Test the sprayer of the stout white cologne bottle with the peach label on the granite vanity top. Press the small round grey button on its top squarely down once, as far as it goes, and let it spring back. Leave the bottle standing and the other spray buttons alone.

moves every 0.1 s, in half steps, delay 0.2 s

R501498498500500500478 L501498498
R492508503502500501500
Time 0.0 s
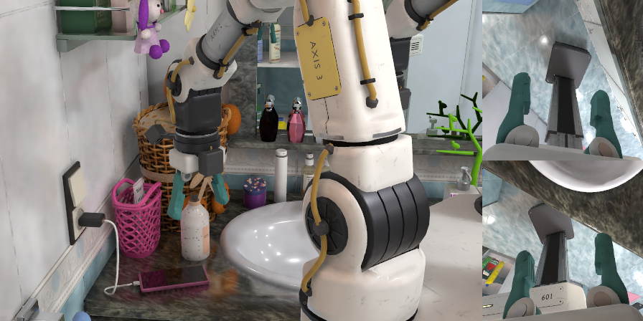C520 R563587509500600500578500563072e602497451 L485598462500600500578500563072e522500409

R476522511505498504460
R450540525509496508460
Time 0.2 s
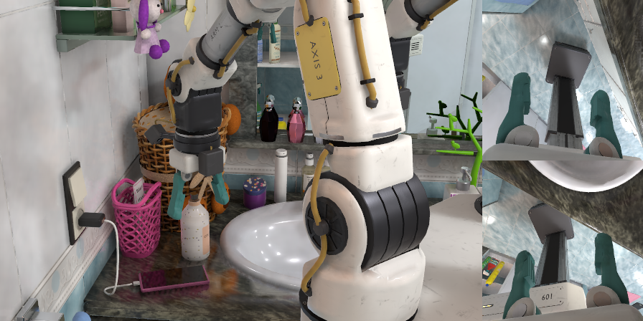C520 R563587509500600500578500563072e602497451 L485598462500600500578500563072e522500409

R429552535512496512460
R413558541513494514460
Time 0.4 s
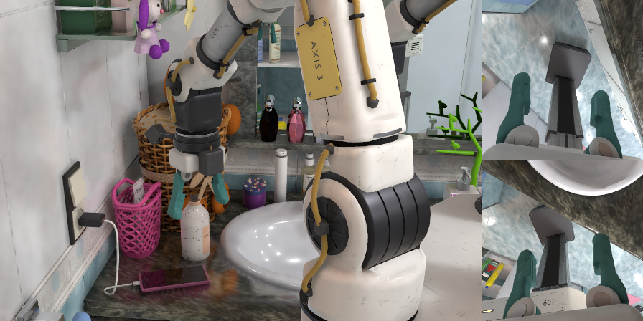C520 R560590510499600502577500564058e600498453 L485598462500600500578500563072e522500409

R406558543515494515473
R404552542517494516500
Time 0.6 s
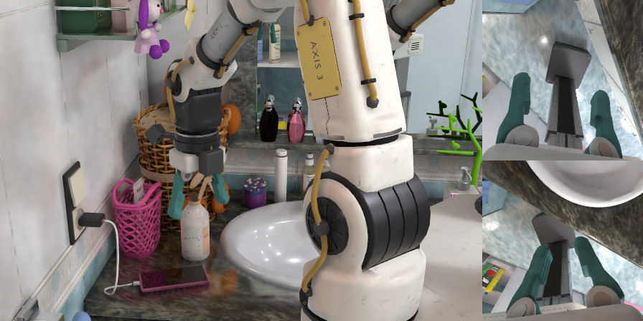C520 R555594513496600504576500564028e596498458 L485598462500600500578500563072e522500409

R402548541517494516500
R401544543517494516500 L503498497
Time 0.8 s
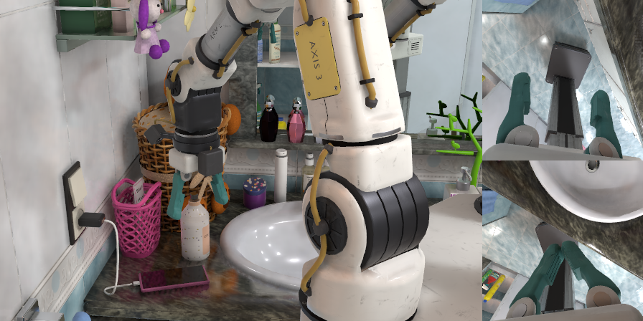C520 R544601519491599509575501566000e590500464 L485598462500600500578500563072e522500409

R401542545517494516500
R400540546516494518500
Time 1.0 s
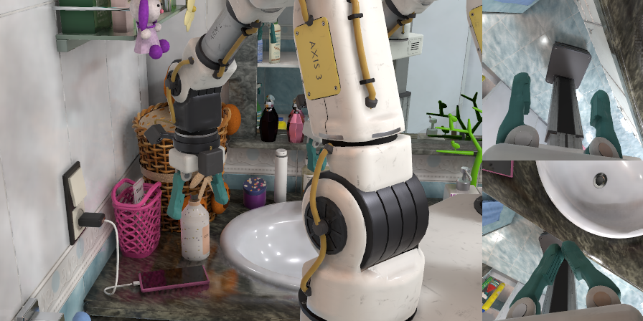C520 R534606523486598514574501568000e584503469 L485598462500600500578500563072e522500409

R397538548516494518500
R398536550515494515500
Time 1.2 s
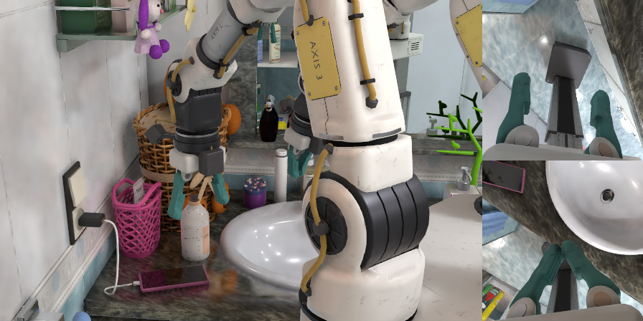C520 R525610527481596519572501569000e578507474 L485598462500600500578500563072e522500409

R400534551515494515500
R401532554517494516500
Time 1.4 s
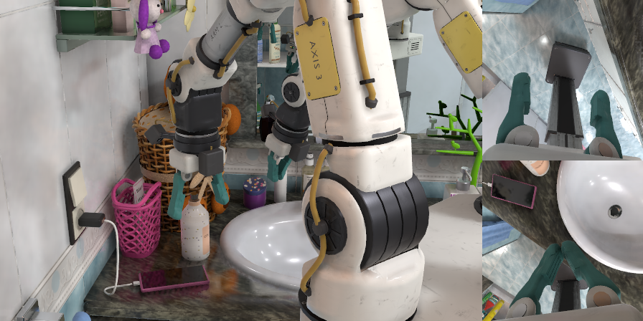C520 R515614532476594523571501571000e572512478 L485598462500600500578500563072e522500409

R402530556517494516500
R407528556517494516500
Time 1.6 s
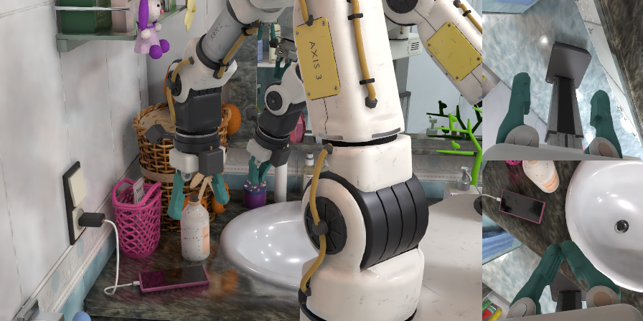C520 R505617537472592526569501572000e566518481 L485598462500600500578500563072e522500409

R416526554515494515500
R432520547512496514500
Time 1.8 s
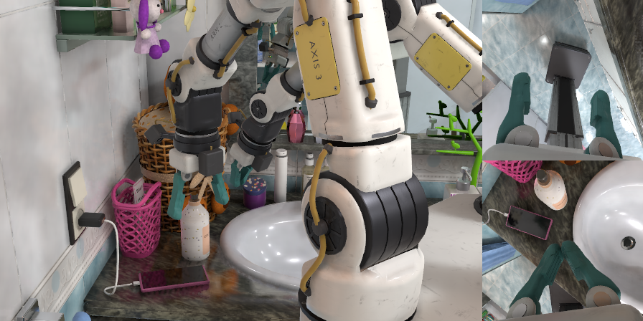C520 R498620541468590529568500573000e561525484 L485598462500600500578500563072e522500409

R451514538509496510500
R470506524508498508500
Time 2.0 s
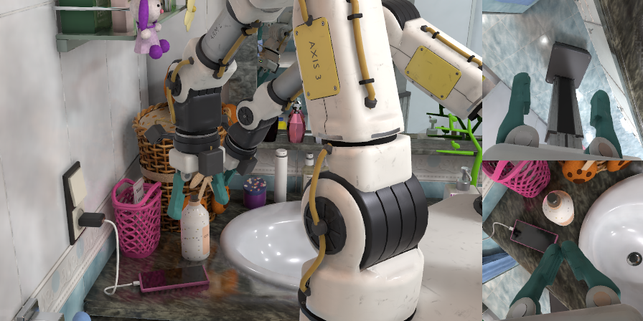C520 R490622547464587533567500574000e557532487 L485598462500600500578500563072e522500409

R486502512
hold
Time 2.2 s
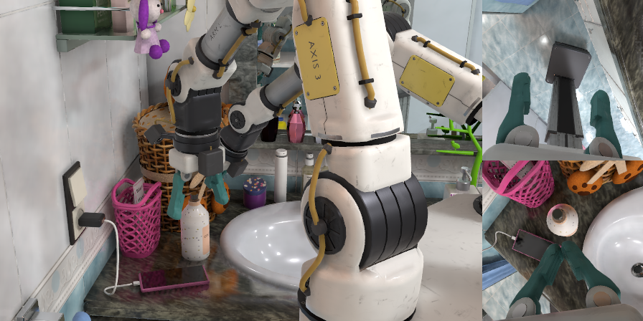C520 R484625551460585535566500575000e555538489 L485598462500600500578500563072e522500409

hold
hold
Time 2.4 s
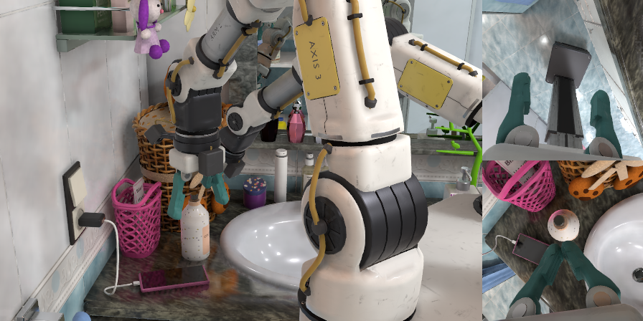C520 R483625552459584536566500575000e555540490 L485598462500600500578500563072e522500409

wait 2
R503496497
hold
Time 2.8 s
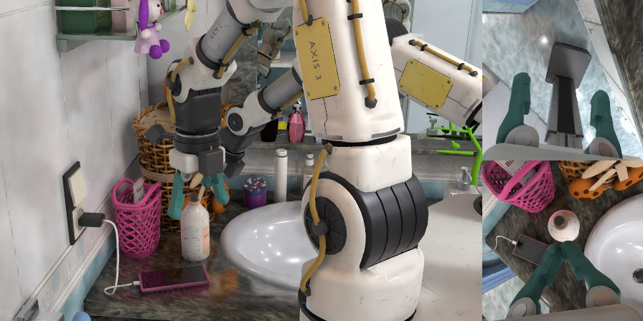C520 R483625552459584536566500575000e555540490 L485598462500600500578500563072e522500409

hold
hold
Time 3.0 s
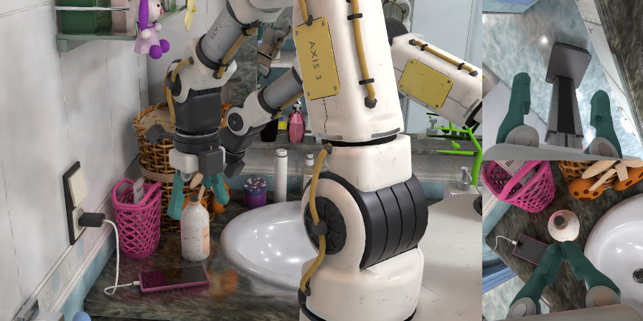C520 R483625552459584536566500575000e555540490 L485598462500600500578500563072e522500409

R489500511
R473502523
R464508533
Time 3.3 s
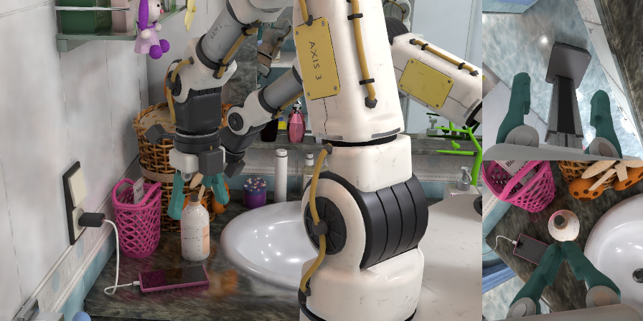C520 R483625552459584536566500575000e555539489 L485598462500600500578500563072e522500409

R465512531
R469520526
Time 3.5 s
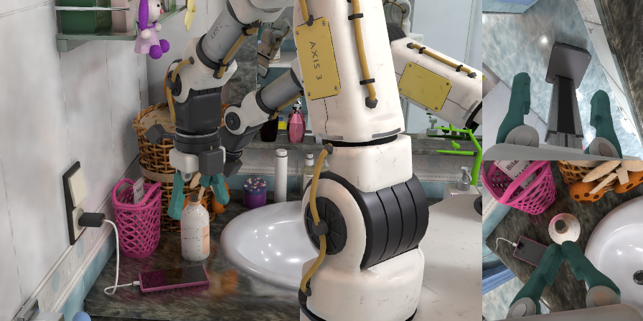C520 R480625554459584536566500575000e554543490 L485598462500600500578500563072e522500409

R476526520
R487526510
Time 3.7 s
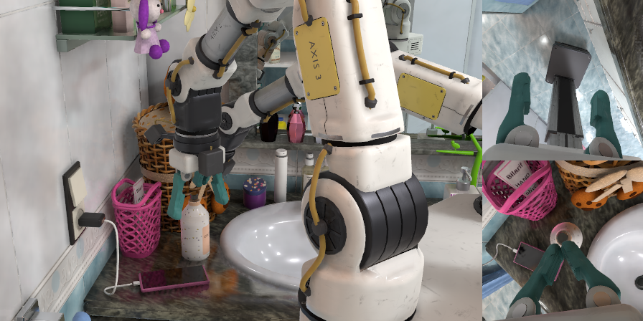C520 R478626557459584536566500575000e552550492 L485598462500600500578500563072e522500409

R497520503
R501516498
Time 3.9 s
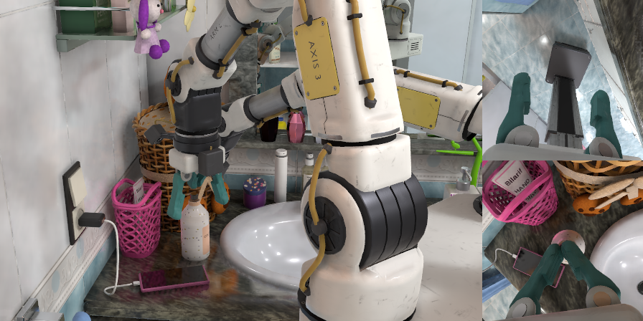C520 R474629560459584536566500575000e551557493 L485598462500600500578500563072e522500409

R503516499
R503516497
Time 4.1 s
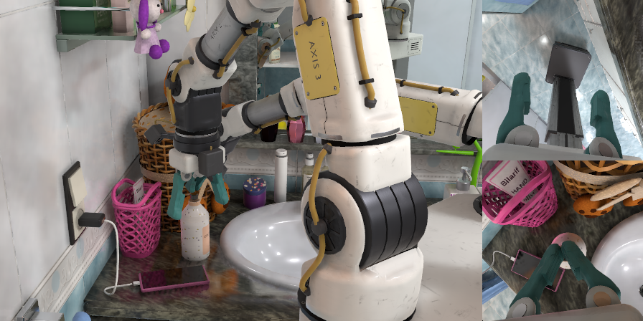C520 R473631560459584536566500575000e551561493 L485598462500600500578500563072e522500409

R503516497
R503518497
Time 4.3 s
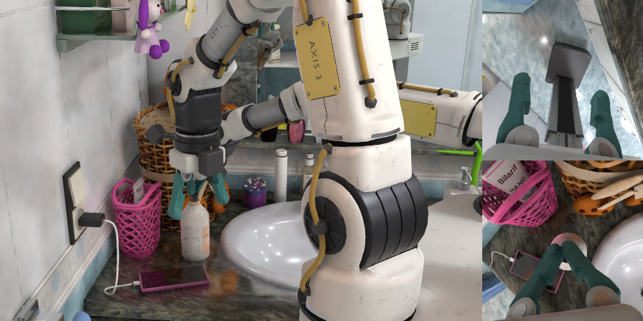C520 R473633560459584536566500575000e551563493 L485598462500600500578500563072e522500409

R503518497
hold
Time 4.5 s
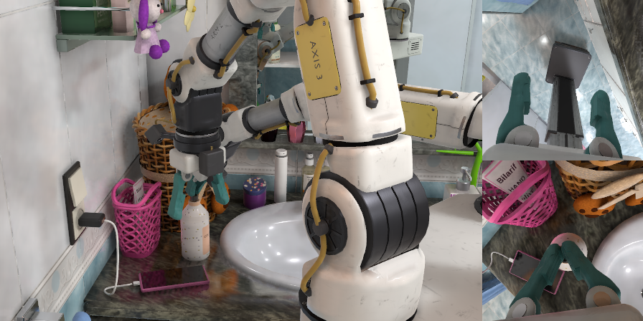C520 R473633560459583537566500575000e551564493 L485598462500600500578500563072e522500409

hold
R503504497
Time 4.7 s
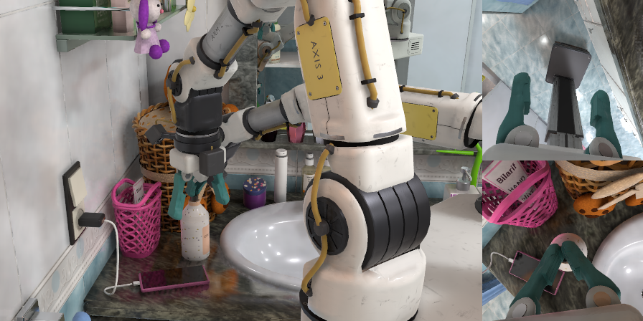C520 R473633560458583537566500575000e551564493 L485597462500600500578500563072e522500409

R503492497
R503478497
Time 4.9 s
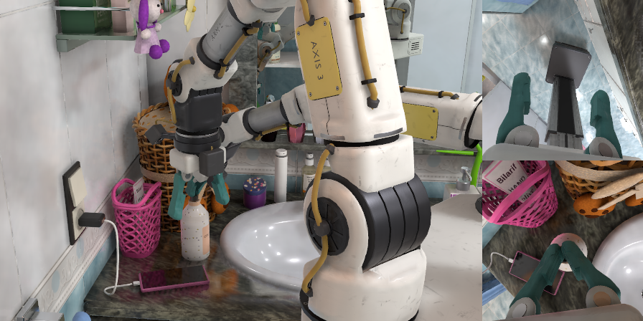C520 R473633560458583537566500575000e551564493 L485598462500600500578500563072e522500409

R506466496498500499514
R514452488
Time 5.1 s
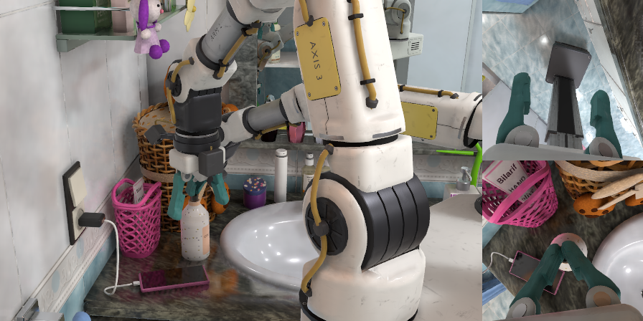C520 R473633560459583537566500575000e551563493 L485598462500600500578500563072e522500409

R527442477500500500540
R547442457500500500540
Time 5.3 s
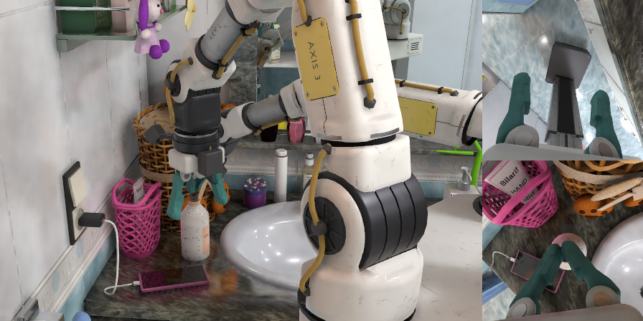C520 R473630560459584536566500575000e551560493 L485598462500600500578500563072e522500409

R566452441500500500540
R577464433498500499526
